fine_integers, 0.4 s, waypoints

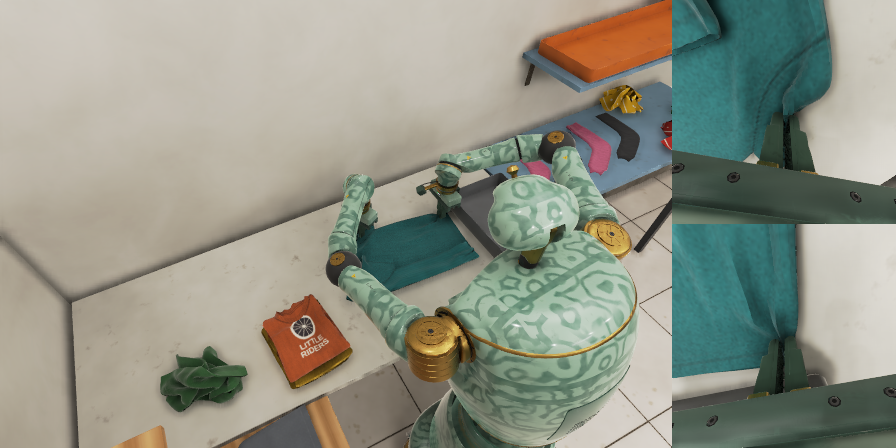R 561 -189 815, 1 0 -100, 100 -10 1, 4. L 639 87 816, 1 0 -100, 94 34 1, 4. Base. Camera -152 554 1914, 59 -29 -75, -50 -86 -6
56073,-18877,81475,23267,21068,74,429,63908,8682,81632,17925,25656,60,427,0,0,0

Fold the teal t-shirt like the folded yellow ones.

55616,-18863,82587,23004,20823,561,0,63056,8812,83755,18675,24493,694,589,8,-8,5
